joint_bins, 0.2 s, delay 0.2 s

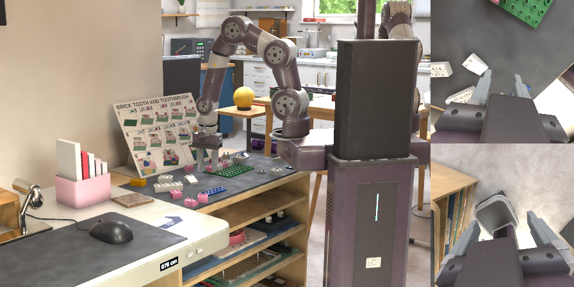R joints 10 -1 34 122 0 26 9, 313 -232 856, -1 0 -100, -33 -95 0, 94. L joints 56 14 38 113 2 16 -90, 226 433 789, 1 0 -100, -52 -85 -1, 42. Torso joints 613. Base. Camera -1666 717 1319, 96 -16 -23, -16 -99 0

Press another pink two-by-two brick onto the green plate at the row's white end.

128 128 128 128 128 128 128 255 165 128 129 129 125 127 114 115 128 128 128 128
